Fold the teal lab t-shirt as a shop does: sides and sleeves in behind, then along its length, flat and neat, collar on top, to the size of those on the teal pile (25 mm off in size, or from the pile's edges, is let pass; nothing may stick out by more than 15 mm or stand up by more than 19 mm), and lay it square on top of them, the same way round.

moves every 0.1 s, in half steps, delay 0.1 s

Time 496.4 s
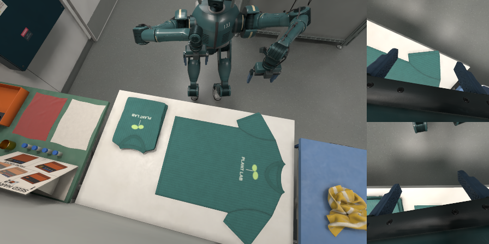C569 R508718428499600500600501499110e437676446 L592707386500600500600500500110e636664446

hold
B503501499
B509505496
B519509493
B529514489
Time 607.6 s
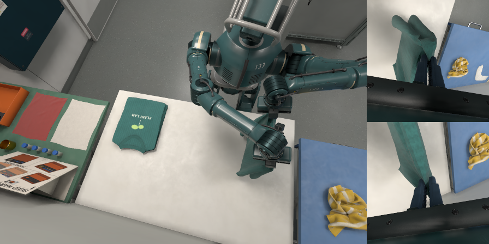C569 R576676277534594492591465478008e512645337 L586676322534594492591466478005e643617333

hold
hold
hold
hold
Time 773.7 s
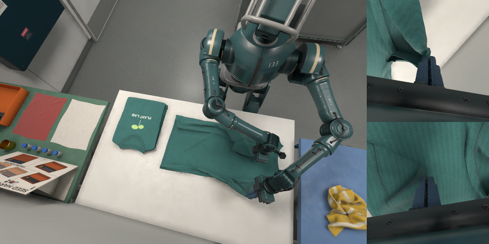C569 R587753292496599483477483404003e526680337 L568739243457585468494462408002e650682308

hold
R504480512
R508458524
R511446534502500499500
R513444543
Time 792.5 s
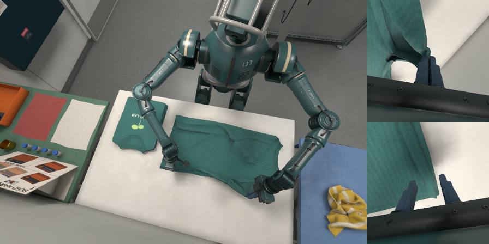C569 R473755284496598483478482404044e444680358 L568739243457585469494462408002e640682317

R436520496515502496500
R442528497515500496500
R456536499515500496500
R470542501513500497500
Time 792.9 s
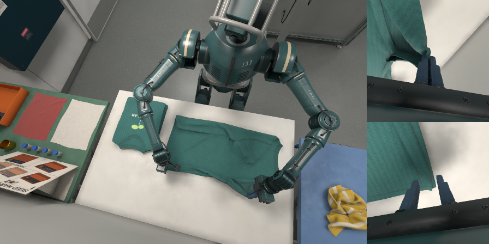C569 R461759284498600492477492403034e445682357 L568739243457585468494462408002e640682317

R482546499
R492546499
R497530500
hold
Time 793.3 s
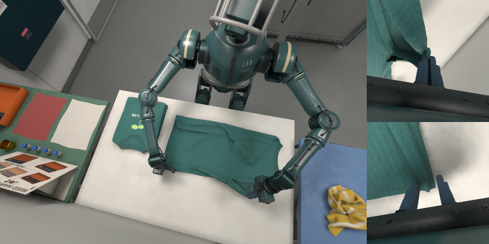C569 R457768284500600498477498403034e449688355 L568739243457585468494462408002e640682317

hold
hold
hold
R498502501500500500494
R498502501500500500488
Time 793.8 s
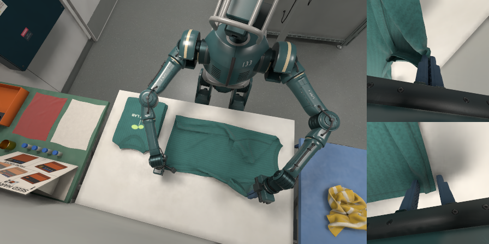C569 R457769284500600498477498403034e450689355 L568739243457585468494462408002e640682317

hold
R500502500500500500490
R500502500500500500490
hold
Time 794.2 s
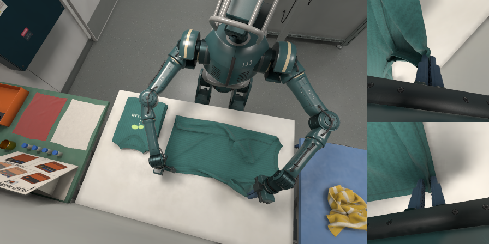C569 R457770284500600498477498403012e449689355 L568739243457585468494462408002e640682317

R500500500500500500503
R500500500500500500497
hold
R500502500
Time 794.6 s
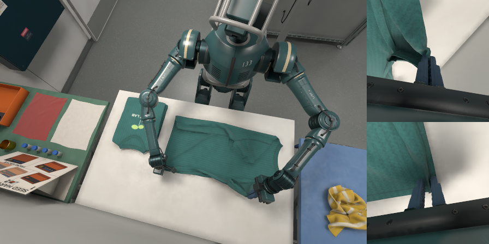C569 R457770284500600498477498403008e449689355 L568739243457585469494462408002e640682317

hold
R500502500500500500495
hold
hold
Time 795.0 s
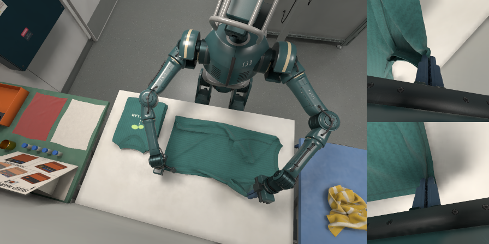C569 R457770284500600498477498403002e449689355 L568739243457585468494462408002e640682317

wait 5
R500486503 L507486509502500493500
R501472507 L513472520506502488500
R500462513 L516462530508504484500
R501460517498500501500 L518464536508504481500
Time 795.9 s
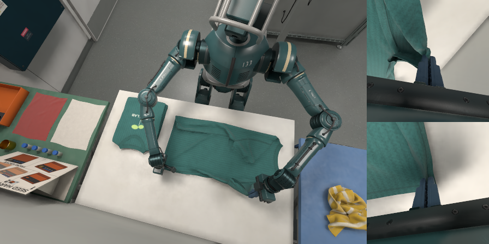C569 R457766285500600498477498403002e446686357 L570735246462588471491465407002e642679318

R500462520 L522466541510504480500
R503466523 L523470546510504480500
R504472528 L521476550510504480500
R505476532502500499500 L519480551511504481500
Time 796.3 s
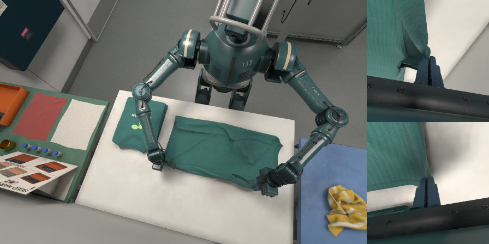C569 R457759289499600497477497403002e442682360 L574729254472593477484472405002e644674318

R504482535 L518486552512502483500
R506486536503500498500 L518488552512502483500e505478503
R506490536504500499500 L517494548510502484500
R505494532504500499500 L514496540507502487500
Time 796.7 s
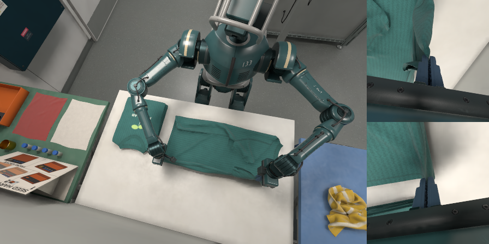C569 R458755296500600498477498403002e437679365 L578725264484598484479481404002e646670320

R503498520 L508500524
hold
hold
hold
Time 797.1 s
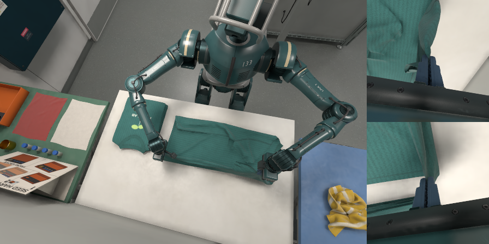C569 R459754301500600500477500403002e434679368 L580724270490599487478486404002e647669320

hold
hold
L500500500502500499500
hold
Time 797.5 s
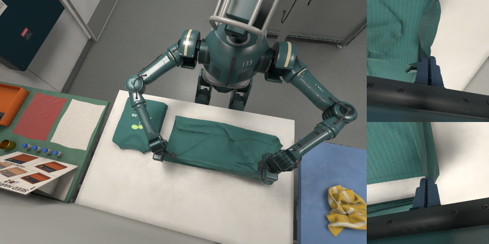C569 R459754300500600500477500403002e435679368 L580724270490599488478486404002e647669320

hold
hold
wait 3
R502490506 L504502518502500499500
R501482512 L507502532504500499500
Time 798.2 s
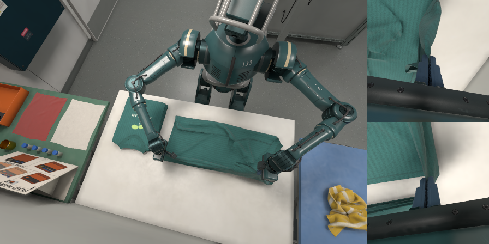C569 R459754300500600500477500403002e434678368 L580724270491599488478486403002e647669320

R502476516 L512504544506500498500
R505478519 L513508549506500495500
R506480521 L512514551506500495500
R506486523 L512516551506502495500
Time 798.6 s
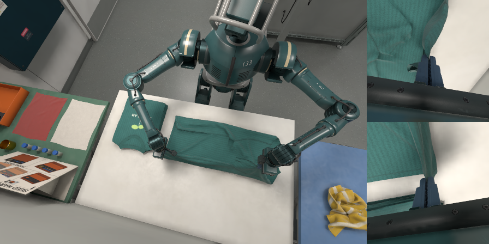C569 R460750303500600500477500403002e432677371 L582725278492599491478490403002e650669322

R505492526e492496509 L513518553509502495500e517498512
R505496526502500499500e490490516 L512520554509500495500
R507504528504500499500 L512526554508500494500
R508510529 L513532553508500494500
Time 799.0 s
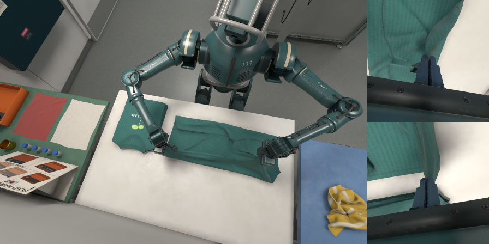C569 R461748309500600500477500403002e430675375 L584729291496600497477496403002e655670326

R508518529504500499500 L513538549509500495500
R507520528 L510540545509500495500
R507520525504500499500 L509542541508500494500
R504520522506500498500 L508542537508500497500
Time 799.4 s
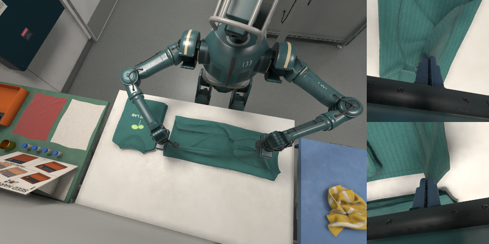C569 R463751315501600503477503403002e429676377 L587736300499600502477501403002e657672327

R505520519506500498500 L507542532506500498500
R504522518504500499500 L507540528506500498500
R504520515504500499500 L506538523506500498500
R501518512504500499500 L504534518504500499500
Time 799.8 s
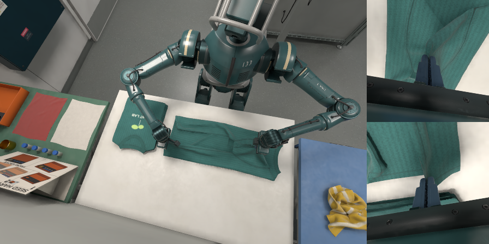C569 R464755319502600506477507403002e428677378 L588745307502600506477506403002e657676328

L503522510503500500500
R501504502
hold
hold
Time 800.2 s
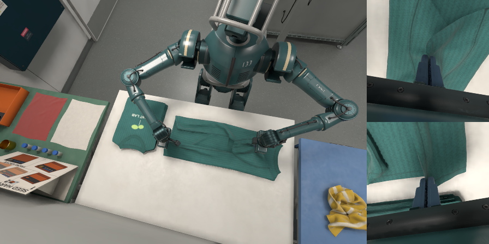C569 R464757320502600508477508403002e428678378 L589750309502600508477509403002e658678328

hold
R501508504504500499500 L499510506504500499500
R501514507507500499500 L499520511506500498500
R502522509509500498500 L500530516509500498500
R502522509509500498500 L501532514509500498500
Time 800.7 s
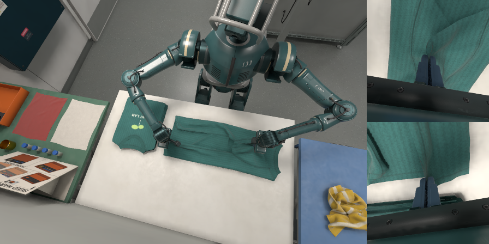C569 R464760322503599512477513403002e429680376 L589754311503599512477512403002e657679327

R502524509509500498500 L501536514509500498500
R502524506509500498500 L499534511509500498500
R501522504509500498500 L500532510509500498500
R501518504506500498514 L501528507507500499513e489504493
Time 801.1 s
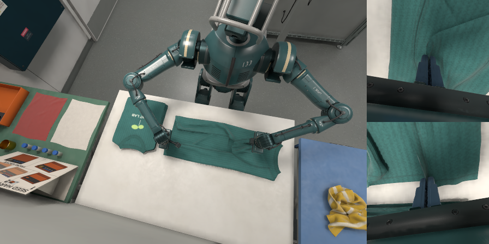C569 R464764323504598518477518404002e430682375 L589760314504598518477518404002e655682326

R502512509 L503516510504500499500e495500497
R503504513502500499525 L503504513502500499528
R504498515 L505500516
R504498515500500500521 L504498515500500500523
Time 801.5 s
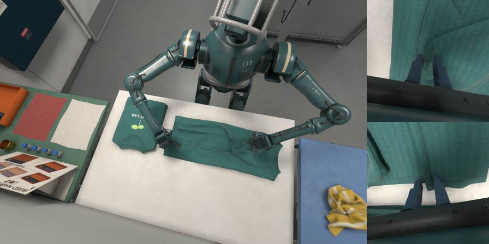C569 R465766325505598520477521405027e431683374 L590763316505598520477521405025e654683326

R504498515 L504498515
R502498516500500500518 L502498516500500500517
R502496516 L504496515
R504492515500500500508 L504492515500500500507
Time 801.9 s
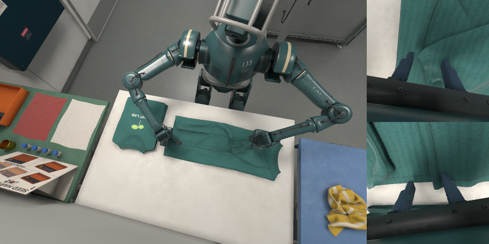C569 R466766329505598520478521405057e429682377 L590762320505598520477521405056e656683327

R504480515 L504480515
R503464513 L503464513
R502448506 L501448504
R502440499500502500500 L499442498
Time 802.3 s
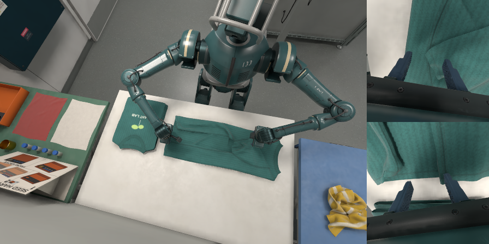C569 R466759331505598520478520405061e427679380 L591755322505598520477521405060e659680329

R505454503497510502500 L485452491496502501500
R510470513492520503500 L472464487491504502500
R512476519488528504500 L459468484487506503500
R515474519485532507500e486484531 L454466480485508504500
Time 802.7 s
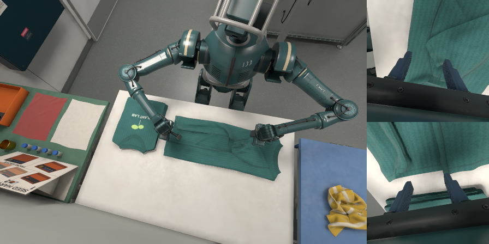C569 R468751333505599514465515408061e425676385 L586746319504599514475515404060e656677327

R518474519485534507500e490482526 L453466479484508505500
R518474519487534505500 L454466477484506505500
R515476519489530506500 L458470482485506504500
R512478516489526506500 L462474484488506504500
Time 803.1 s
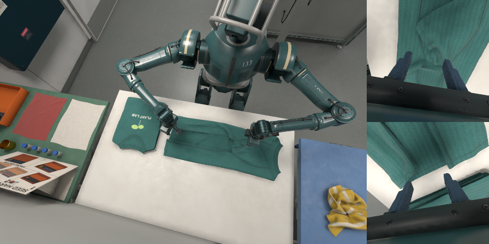C569 R472745337501600503443503418061e423673390 L576739315501600503470503405060e650674322

R507488509492516503500 L478486492
L493494495
hold
hold
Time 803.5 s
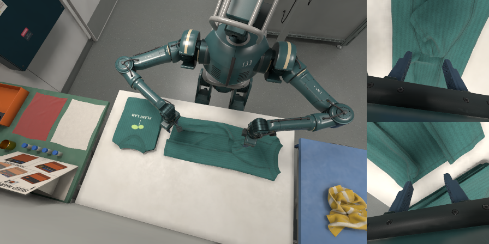C569 R472744338500600499438499422061e422673392 L573737314500600500468500405060e648674321

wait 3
L501502502
Le499490498
hold
hold
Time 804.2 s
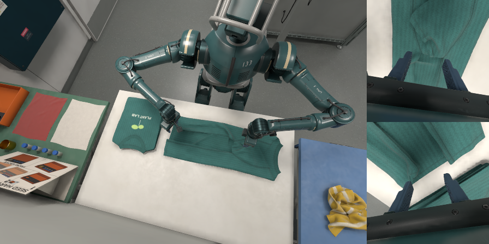C569 R473744338500600500438500422061e422673392 L574738314500600500468500405060e648673321

hold
R502500499
R505500496 B500499499
R511500494500498500500 B500497497
R515500493 B500495495
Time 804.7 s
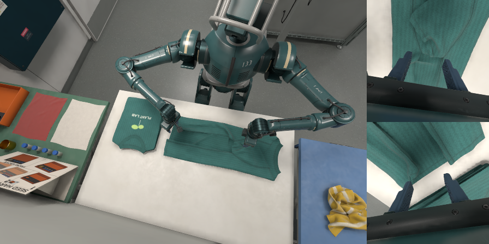C569 R473744338500600500438500422061e422673391 L573738314500600500468500405060e647672321

R518500491500498500500 B500493494
R524500489500496500500 B500491493
R530500487 B500490492
R532500485502496499500 B500489490
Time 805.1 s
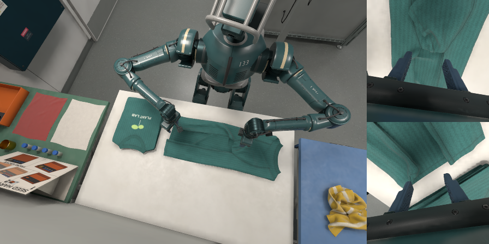C569 R473744338500600500438499421061e421673390 L568738314500600500466500406060e644672320

R536500482502496499500 B500487489
R540500479500496500500 B500486488
R542500480500496500500 B500485487
R544500478500494500500 B500485487
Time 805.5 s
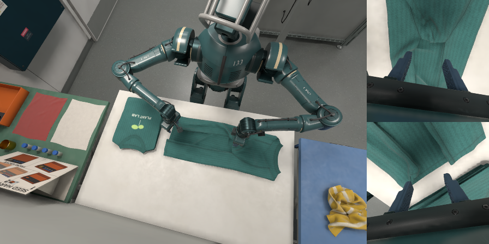C569 R473744338500600500438500422061e418674387 L560738315500600500463500407060e636672318

R547500479500494500500 B500484486
R548500477500494500500e526494452 B500484486
R548500477500494500500 B500483485
R550498476500494500500 B500483485
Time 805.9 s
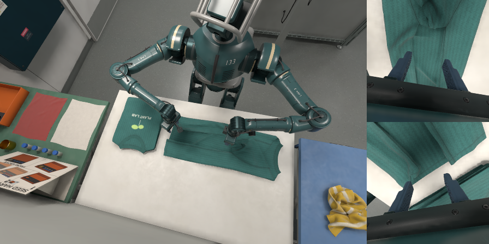C569 R473744338500600501438500422061e416674383 L548738317500600500459500409060e622673317

R548498477499494498500 B500483485
R548500477499494498500 B500483486
R546500477498494501500 B500484486
R544500478500494500500 B500485487
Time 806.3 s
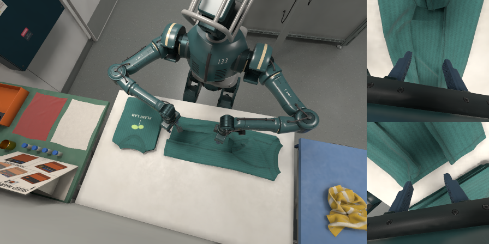C569 R473744338500600500438500422061e414674382 L538737319500600500455500411060e614673316

R542500480500496500500 B500486487
R541500481500496500500 B500486488
R538500483500496500500 B500487489
R532500485499496498500 B500489491
